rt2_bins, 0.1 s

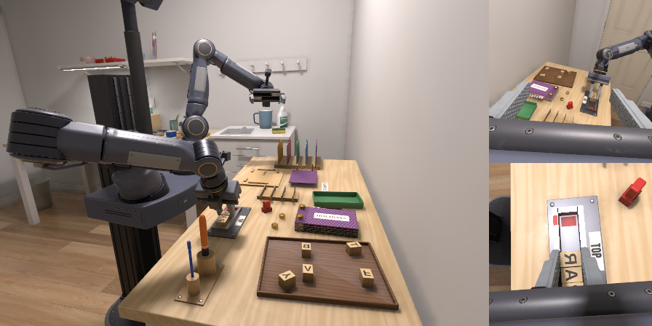R 382 -171 816, -7 51 -86, 99 12 0, 27. L 387 227 1102, 37 -92 -16, -93 -38 4, 110. Base. Camera 719 -820 1172, -37 88 -28, 93 38 -4

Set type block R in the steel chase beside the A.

0 128 128 127 128 128 128 201 128 128 128 128 128 128 0 128 128 128
